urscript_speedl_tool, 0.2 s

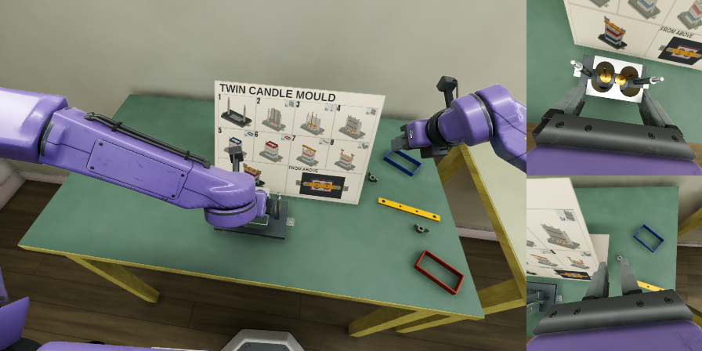R 328 439 417, -4 85 53, 100 0 8, 24. L -36 512 296, 7 89 46, 99 0 -14, 88. Base. Camera 1494, 0 80 60, 100 0 0

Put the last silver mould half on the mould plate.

speedl(in_tool([0.000, 0.000, 0.000, 0.00, 0.00, 0.00]), a=5) # right
rq_move(191) # right
speedl(in_tool([0.035, -0.002, 0.047, 0.00, 0.02, 0.00]), a=5) # left
rq_move(44) # left
set_base([0.000, 0.000, 0.00])
